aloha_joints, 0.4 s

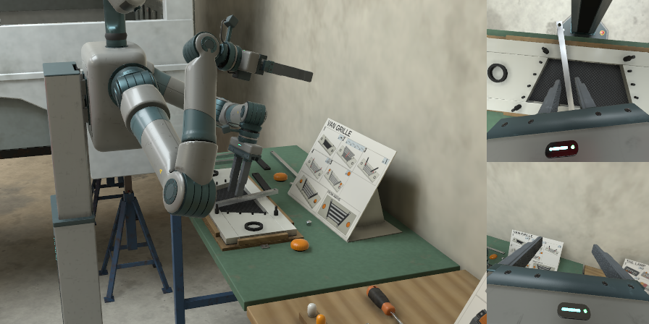R joints 11 65 57 142 -95 91 25, 435 -464 514, 95 15 -29, 17 -98 5, 128. L joints 60 8 -77 107 -101 100 -71, 398 -80 62, -26 -7 -96, -24 97 0, 36. Torso joints 819. Base. Camera -173 -1973 816, 29 90 -32, 95 -30 -1
[1.056, 0.143, -1.348, 1.874, -1.764, 1.751, -1.234, 0.28, 0.194, 1.134, 0.996, 2.482, -1.665, 1.581, 0.429, 1.00, 0.819, 0.000, 0.000, 0.000]

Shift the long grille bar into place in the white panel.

[1.072, 0.155, -1.421, 1.850, -1.770, 1.672, -1.251, 0.28, 0.194, 1.135, 0.996, 2.481, -1.664, 1.581, 0.430, 1.00, 0.818, 0.000, 0.000, 0.000]
